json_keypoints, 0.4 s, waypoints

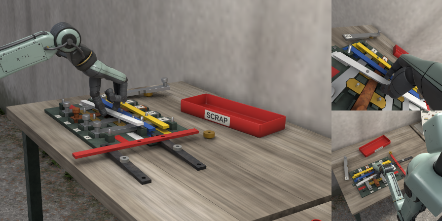R 547 -85 32, 4 -1 -100, 99 -11 4, 4, tips 20 39 148, 21 72 150, 8 52 87, -13 48 77. Base. Camera -262 -1365 501, 59 75 -30, 78 -62 1
{"arm": {"points": [541.5, -83.7, 151.7, 534.5, -83.2, 31.2, 558.5, -85.9, 32.3], "thumb": [19.6, 38.8, 148.2], "index": [21.2, 72.1, 149.7], "middle": [8.2, 52.0, 86.7], "ring": [-13.3, 48.2, 76.6]}, "base": [0.0, 0.0, 0.000]}

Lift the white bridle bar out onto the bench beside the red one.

{"arm": {"points": [540.8, -84.1, 191.6, 536.6, -83.6, 71.3, 556.5, -85.6, 72.2], "thumb": [22.4, 63.1, 139.3], "index": [25.2, 49.0, 140.7], "middle": [8.2, 52.0, 80.5], "ring": [-13.3, 48.7, 71.5]}, "base": [0.0, 0.0, 0.001]}
